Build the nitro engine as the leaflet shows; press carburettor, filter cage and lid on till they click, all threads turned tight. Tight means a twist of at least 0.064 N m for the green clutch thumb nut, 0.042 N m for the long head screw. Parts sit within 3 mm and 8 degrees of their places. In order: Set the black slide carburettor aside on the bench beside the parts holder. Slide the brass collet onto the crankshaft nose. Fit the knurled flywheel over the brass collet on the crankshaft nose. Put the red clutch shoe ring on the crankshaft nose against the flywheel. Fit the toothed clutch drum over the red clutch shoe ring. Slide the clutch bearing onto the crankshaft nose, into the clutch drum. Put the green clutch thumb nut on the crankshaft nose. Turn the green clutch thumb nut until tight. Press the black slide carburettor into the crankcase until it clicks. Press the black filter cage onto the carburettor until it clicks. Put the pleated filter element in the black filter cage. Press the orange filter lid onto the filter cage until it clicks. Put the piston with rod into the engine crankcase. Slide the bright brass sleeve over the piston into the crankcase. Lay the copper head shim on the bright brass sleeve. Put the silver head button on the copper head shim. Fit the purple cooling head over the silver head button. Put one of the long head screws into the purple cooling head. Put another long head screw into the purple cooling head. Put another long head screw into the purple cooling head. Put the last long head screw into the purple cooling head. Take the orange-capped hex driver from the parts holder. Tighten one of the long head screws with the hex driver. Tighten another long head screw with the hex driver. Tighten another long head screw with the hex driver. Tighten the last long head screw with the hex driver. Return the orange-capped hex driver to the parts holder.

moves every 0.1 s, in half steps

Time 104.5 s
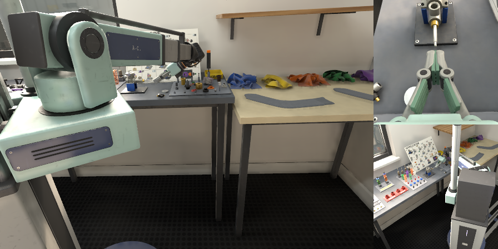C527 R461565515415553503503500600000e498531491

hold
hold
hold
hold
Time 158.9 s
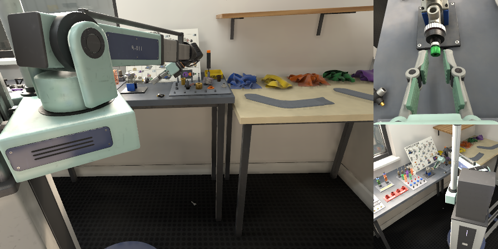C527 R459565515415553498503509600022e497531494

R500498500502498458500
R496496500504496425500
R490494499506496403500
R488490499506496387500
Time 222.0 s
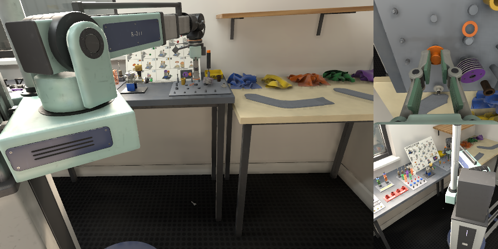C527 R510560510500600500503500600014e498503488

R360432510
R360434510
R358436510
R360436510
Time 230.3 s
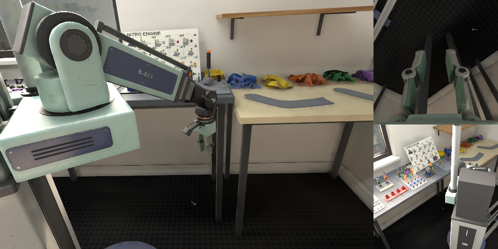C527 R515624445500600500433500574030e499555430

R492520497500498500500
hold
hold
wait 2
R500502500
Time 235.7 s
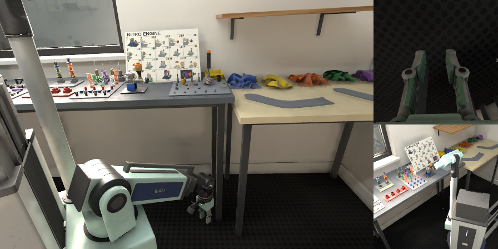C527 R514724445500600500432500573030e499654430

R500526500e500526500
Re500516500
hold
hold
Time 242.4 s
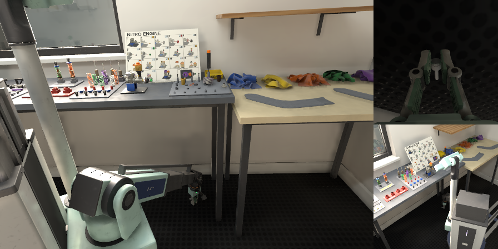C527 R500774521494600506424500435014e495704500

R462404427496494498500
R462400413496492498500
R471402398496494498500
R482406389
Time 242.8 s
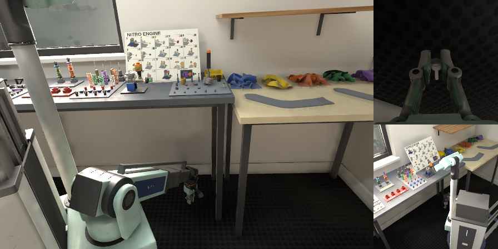C527 R495758508495600504426500433014e489690488

R496410382496502498500
R507414377496508498500
R515416374496512498500
R521418374496514498500
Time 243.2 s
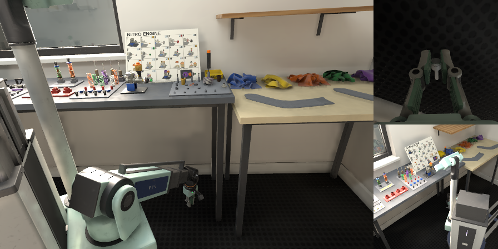C527 R496745489496600503424499435014e488677471

R525418373496516498500
R531420375496516496500
R539424376496520496500
R548426379498522496500
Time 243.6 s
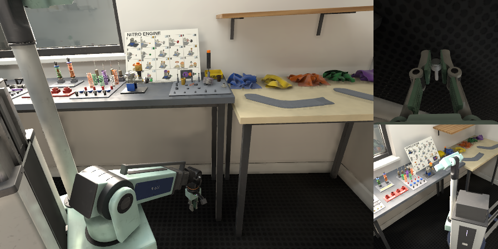C527 R501733470498600501418499443014e490665453

R558430383498524496500
R562432386498526496500
R559440395496524496500
R554448409496522498500
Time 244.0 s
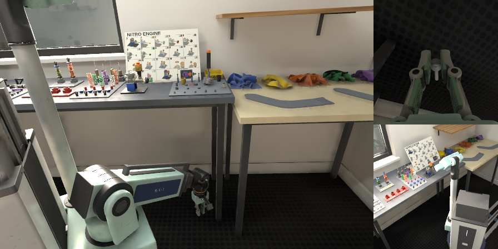C527 R510722453499600501411500454014e495655437

R542460430498518498500
R530472451498512498500
R518484470498508498500
hold
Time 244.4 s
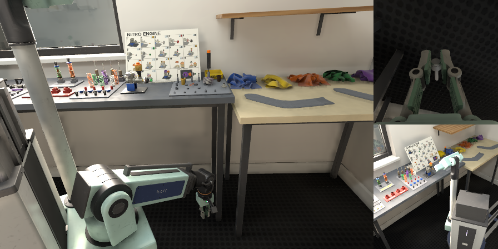C527 R515718445500600500408500460014e498650430

hold
hold
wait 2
R498496500e500494500
R500490500
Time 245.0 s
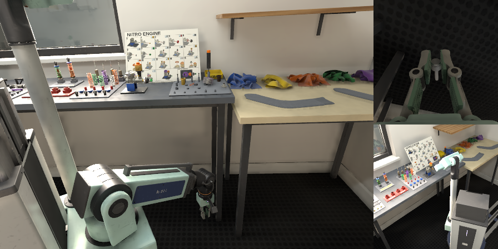C527 R515718444500600499408500461014e498650429

R500482500e500482500
R500474502e500474500
R500464500e500464500
R500456500e500456500
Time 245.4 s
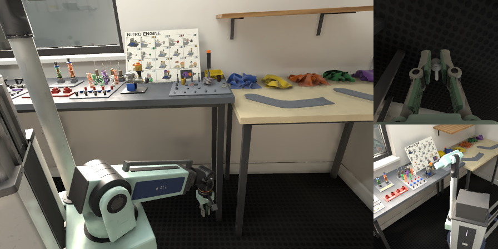C527 R515713444500600499408500461014e498646430

R500448500e500448498
R500440500e500440498
R500430500e498432498
R500426500e498428498
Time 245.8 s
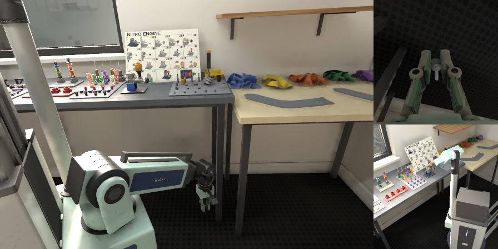C527 R515704444500600499408500461014e498637429

R500428500e498430498
R500432500e500432498
R500434500e500434498
R500436500e500436500
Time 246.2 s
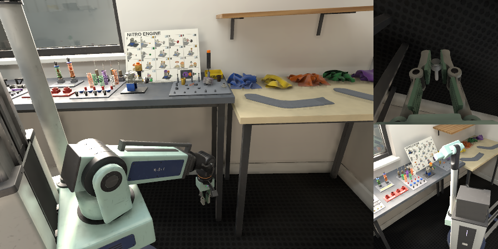C527 R515694444500600499408500461014e498627429

R500438500e500438500
R500438500e500438500
R500438500e500438500
R500436500e500436498
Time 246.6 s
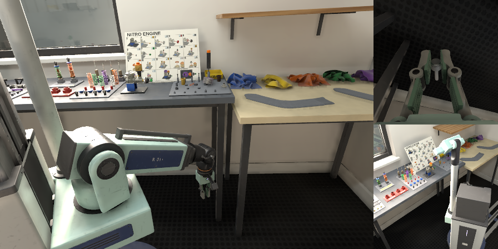C527 R515683444500600499408500461014e498617429

R500440500e500438500
R500438500e500438500
R500438500e500438500
R500438500e500438500
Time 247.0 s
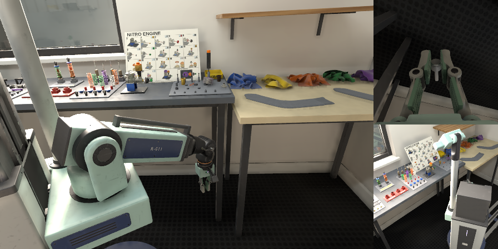C527 R515674444500600499408500461014e498607429

R500440500e500440500
R500442500e500442500
R500440500e500440500
R500440500e500440500
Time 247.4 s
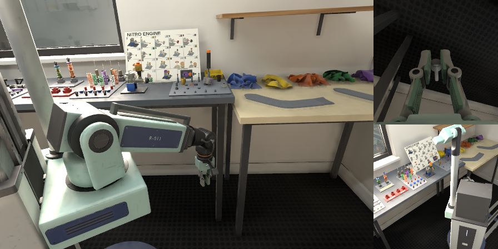C527 R515665444500600499408500461014e498598429

R500442500e500442500
R500444500e500444500
R500444500e500444500
R500442500e500442500
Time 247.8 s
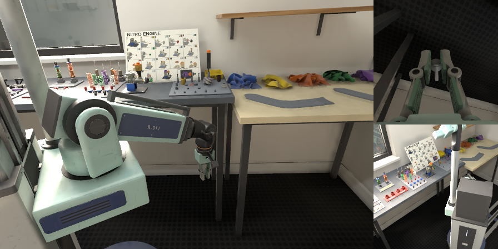C527 R515656444500600499408500461014e498589429

R500442500e500442500
R500442500e500442500
R500444500e500444500
R500444500e500444500
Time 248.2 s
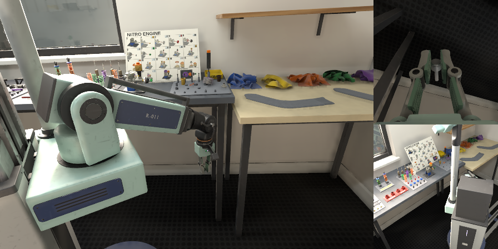C527 R515647444500600499408500461014e498580429

R500442500e500442500
R500442500e500442500
R500444500e500444500
R500446500e500446500
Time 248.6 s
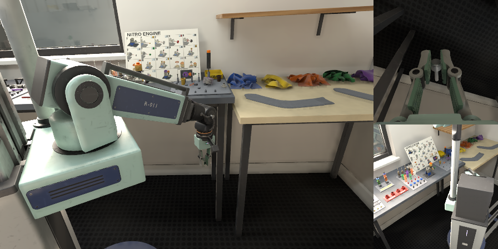C527 R515638444500600499408500461014e498572429

R500446500e500446500
R500446500e500444500
R500442500e500442500
R500442500e500440500
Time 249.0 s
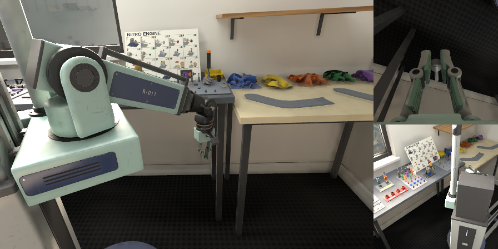C527 R515630444500600499408500461014e498563429

R500440500e500440500
R500444500e500444500
R500450500e500450500
R500460500e500458500
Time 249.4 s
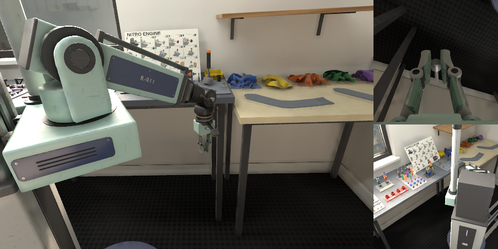C527 R515622444500600499408500461014e498554429

R500468500
R500478500e500476500
hold
R500492500
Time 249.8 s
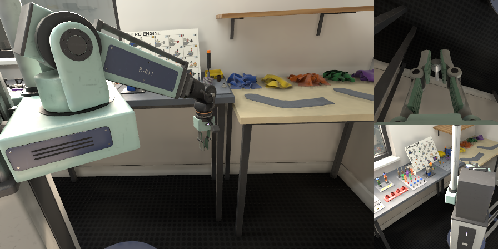C527 R515618444500600499408500461014e498550429

hold
hold
hold
R502486502
R506472505
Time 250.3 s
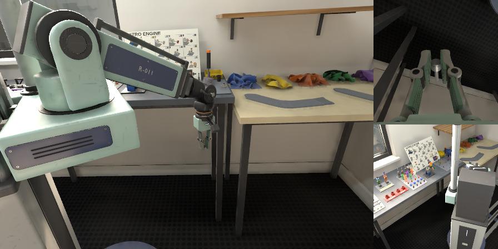C527 R515618444500600499408500461014e499550430

R515442511
R523416514502502500500
R530386518500502498500
R534362521
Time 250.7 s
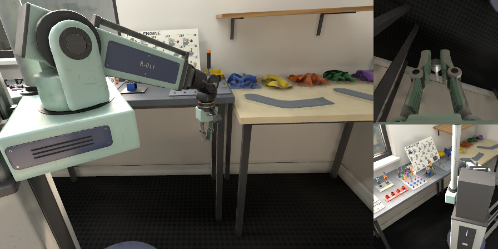C527 R518607446500600500408500461014e501541431

R534348523495498492500
R532340523491494489500
R522340524486488481500
R511342529480482476500
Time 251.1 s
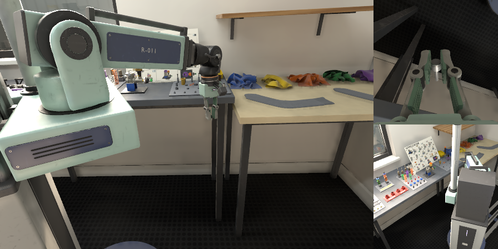C527 R522586449504600497409502460014e502522435

R493350539473476468500
R474358548466468461500
R451372560462460453500
R430382570459454447500
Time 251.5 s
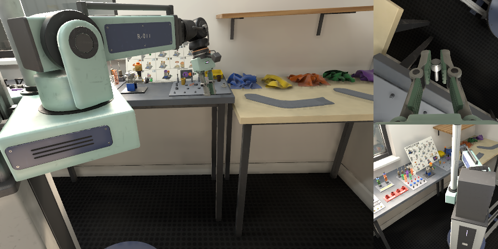C527 R520561456525595483418511444014e491507446

R413394580459450443500
R399402585461448439500
R389412588464448437500
R381418587468448436500
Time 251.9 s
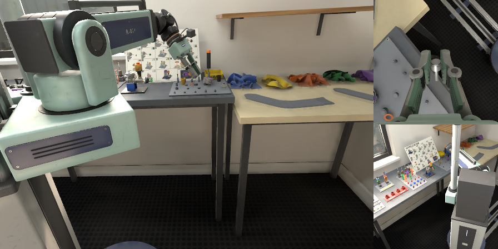C527 R506546469557578475441519422014e466502459

R375424585473448438500
R367430582477446440500
R358436577481446443500
R350444571485446445500
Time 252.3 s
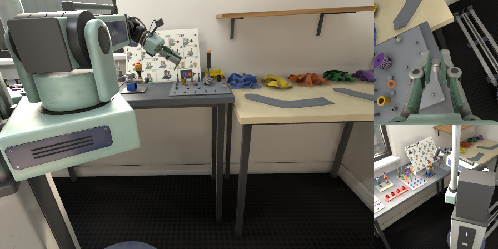C527 R487534481584553486471521407014e439505464

R343452564490446449500
R339456560494446452500
R336460558494446454500
R338462558494446456500
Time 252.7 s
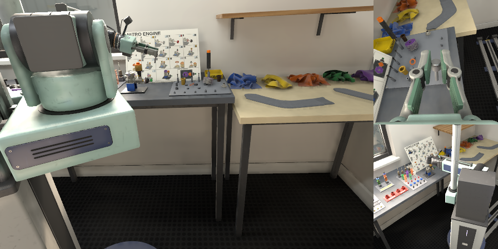C527 R463527491595529510504520402014e415510461

R347472559492444459500
R359484560493444464500
R379506565491446471500
R402526569490446479500
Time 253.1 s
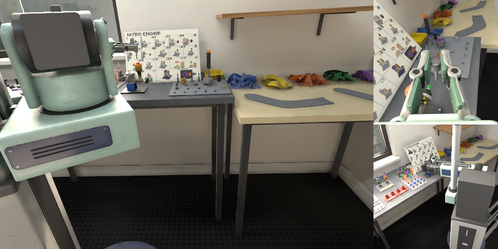C527 R441524500593511536534513407014e398515457

R422546571487448485500
R440558569485450489500
R455564560487458493500
R468564547490466495500
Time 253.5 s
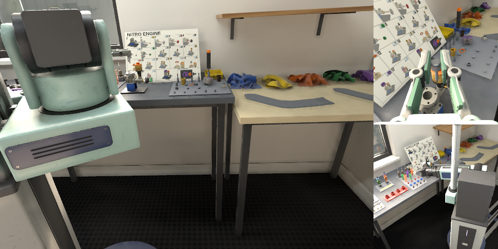C527 R430531510581508558558503418014e395523456

R479558532492478499500
R490548519496486498500
R497536508
R500526504
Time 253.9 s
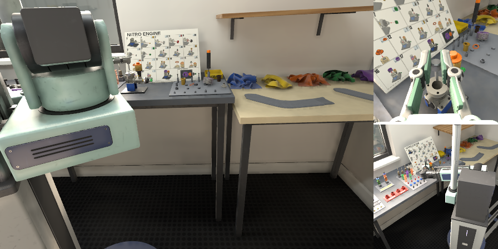C527 R428539515575508565566500425014e396529455

hold
hold
hold
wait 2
R500504500
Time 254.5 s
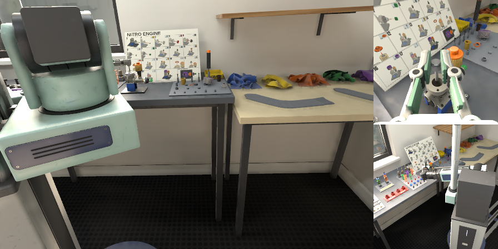C527 R428541515575508566566500425014e396530456

R500510498
R500514498498500502500
R500516500
R500516500
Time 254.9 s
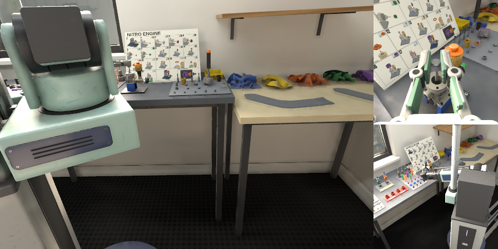C527 R428543515575509566566500425014e396531455

R500516500500500500500
R500516500
R500516500
R500516500
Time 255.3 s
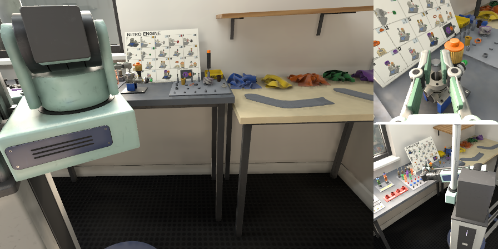C527 R428545515575509566566500425014e396534456

R500516500
R500516500
R500516500
R500516500
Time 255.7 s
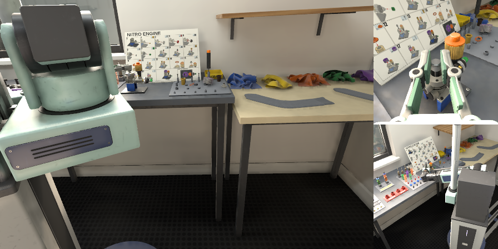C527 R428548515575509566566500425014e396536456

R500516500
R500516500
R500516500
hold
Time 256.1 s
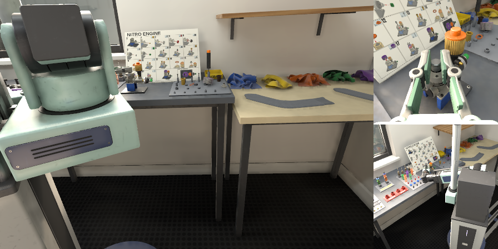C527 R428550515575509566566500425014e396538456

hold
hold
hold
R502502500498500500511
hold
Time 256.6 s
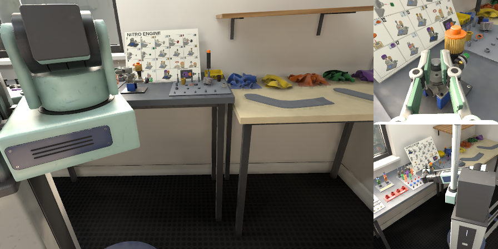C527 R428551515575508566566500425014e396538456

hold
hold
R500498500
R500494500
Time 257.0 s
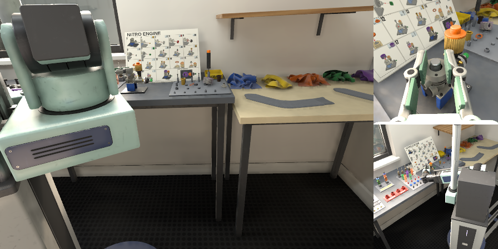C527 R428551515575509566566500425025e396538456

R500488500500500502500
R500476500502502504500
R500466500503504510500
R500462500508510521500
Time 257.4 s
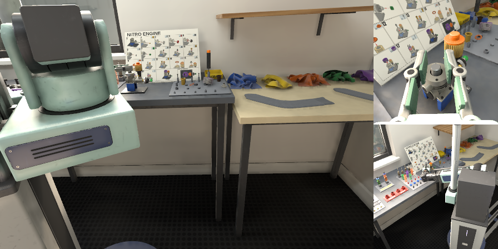C527 R428548515575510565565501424025e396535456

R500464500511516537500
R500472500517524557500
R500478502522532572500
R500484502525536582500
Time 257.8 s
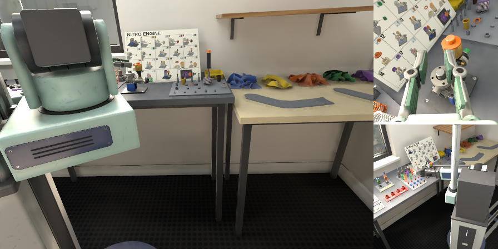C527 R428543515577528557551527418025e395525459

R500488502528540588482
R498490500528540590500
R498488500528540590500
R498488500526542588500
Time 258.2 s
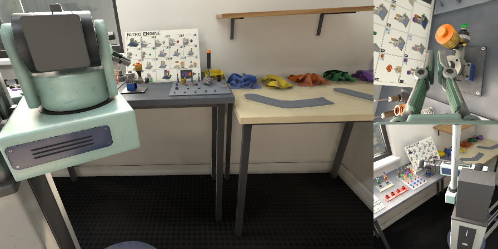C527 R428541515568555547513555417004e398511464

R496490502526544586500
R498494502521552580500
R498498502515562575500
R500504502506570570500
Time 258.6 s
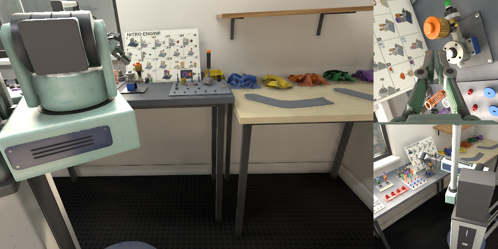C527 R428540515552577537465559427004e405500469

R502508502500578564500
R504510502495582561500
R504510502493584559500
R502510502491584559500
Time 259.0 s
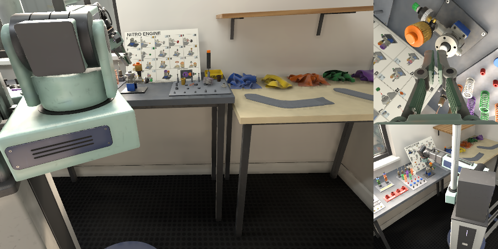C527 R429542515535592517422539452004e412493480

R502510502491582559500
R502512504491578555500
R502512504492572551500
R502516504493558541500
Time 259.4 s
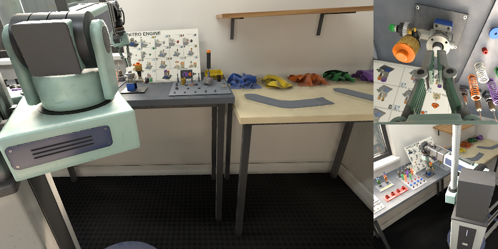C527 R429544516511599503401511488004e424491489

R502518502495544531500
R502518500496526518500
R504516500499514510500
hold
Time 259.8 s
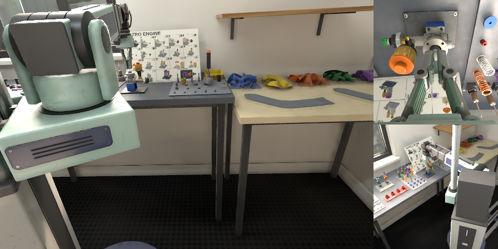C527 R429546516501600500400501502004e430492491

hold
R500502500
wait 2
R500502500
R500506500
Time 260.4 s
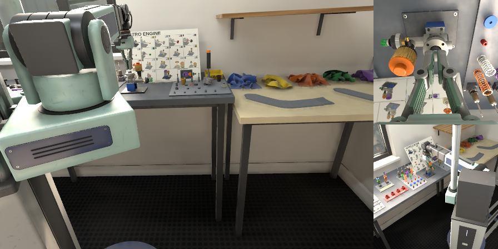C527 R429547516500600501400500503004e431493491

R500510500
R500514500
R500514500
R500514500
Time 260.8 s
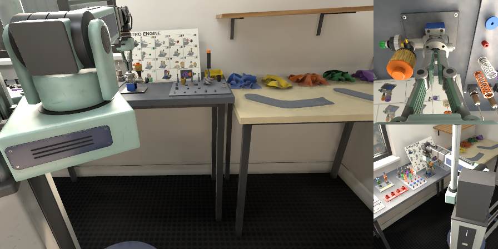C527 R429548516500600501400500503004e431494491

R500516500
R500520502
R500520502
R500520502
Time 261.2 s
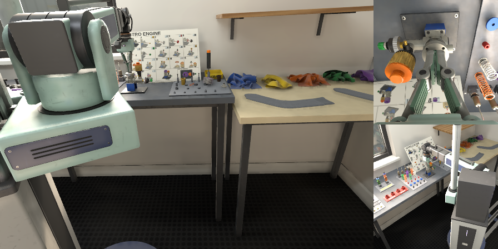C527 R429550516500600501400500503000e431495491

R500520502
R500500502
hold
R500498500
